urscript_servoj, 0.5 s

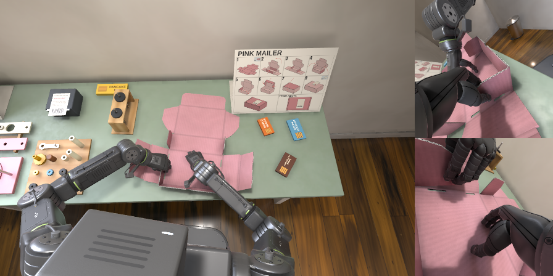R joints 17 19 -54 96 11 -55 22, 432 4 15, 1 0 -100, 83 56 1, 50, tips 13 8 104, 18 70 105, 3 71 105, -11 71 102, -23 73 92. L joints 27 45 -57 100 77 -56 -54, 388 122 49, -1 0 -100, -1 100 0, 0, tips 14 -35 105, 17 -45 105, 3 -46 106, -10 -42 101, -23 -41 92. Torso joints 894. Base. Camera 133 -88 1042, 39 4 -92, 10 -100 0
servoj([0.2919, 0.3236, -0.9407, 1.6673, 0.1877, -0.9675, 0.3898]) # right
rq_move(97) # right
set_thumb([0.013, 0.008, 0.104]) # right
set_index([0.018, 0.070, 0.105]) # right
set_middle([0.003, 0.071, 0.105]) # right
set_ring([-0.011, 0.071, 0.102]) # right
set_little([-0.023, 0.073, 0.092]) # right
servoj([0.4687, 0.7787, -0.9928, 1.7507, 1.3417, -0.9820, -0.9469]) # left
rq_move(255) # left
set_thumb([0.014, -0.035, 0.105]) # left
set_index([0.017, -0.045, 0.105]) # left
set_middle([0.003, -0.046, 0.106]) # left
set_ring([-0.010, -0.042, 0.101]) # left
set_little([-0.023, -0.041, 0.092]) # left
set_torso([0.894])
set_base([0.000, 0.000, 0.0000])

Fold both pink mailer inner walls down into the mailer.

servoj([0.2855, 0.3173, -0.9434, 1.6304, 0.1827, -0.9404, 0.3917]) # right
rq_move(91) # right
set_thumb([0.020, 0.009, 0.105]) # right
set_index([0.017, 0.070, 0.105]) # right
set_middle([0.002, 0.077, 0.107]) # right
set_ring([-0.011, 0.072, 0.102]) # right
servoj([0.4759, 0.7438, -0.9962, 1.6784, 1.3475, -0.9706, -0.9925]) # left
set_thumb([0.013, -0.055, 0.096]) # left
set_index([0.016, -0.036, 0.101]) # left
set_middle([0.004, -0.036, 0.101]) # left
set_ring([-0.010, -0.041, 0.100]) # left
set_torso([0.893])
set_base([0.000, 0.000, 0.0002])
